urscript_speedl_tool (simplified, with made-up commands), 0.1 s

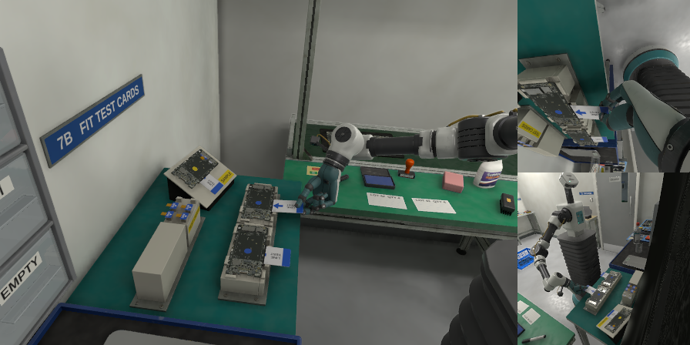R 125 539 742, -76 23 -61, 26 96 4, 0, tips 11 43 123, 21 51 125, 5 53 125, -10 43 56, -22 42 51. Base. Camera 594, 2 51 86, 100 -4 0

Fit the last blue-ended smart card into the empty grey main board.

speedl(in_tool([0.019, -0.006, 0.019, 0.00, 0.00, 0.00]), a=5)
rq_move(255)
set_thumb([0.000, 0.000, 0.000])
set_index([0.000, 0.000, 0.000])
set_middle([0.000, 0.000, 0.000])
set_ring([0.000, 0.000, 0.000])
set_little([0.000, 0.000, 0.000])
set_base([0.000, 0.000, 0.00])
